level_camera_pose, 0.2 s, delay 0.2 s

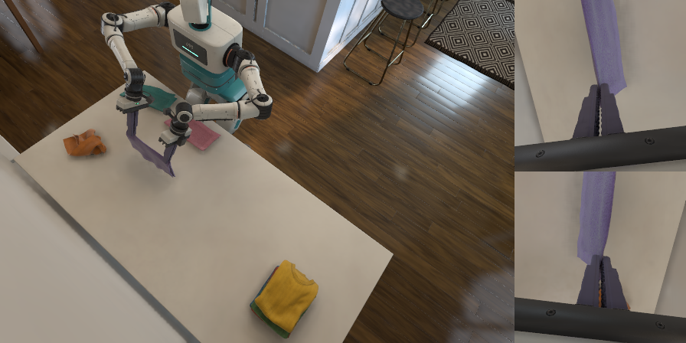R -453 1173 803, -19 89 -42, -55 -45 -70, 4. L -285 1174 673, -36 89 -28, 55 45 70, 4. Base. Camera 2128, 8 88 47, 100 -9 0
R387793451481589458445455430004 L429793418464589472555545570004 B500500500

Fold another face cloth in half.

R387793451481589458445455430002 L429793418464589471555545570001
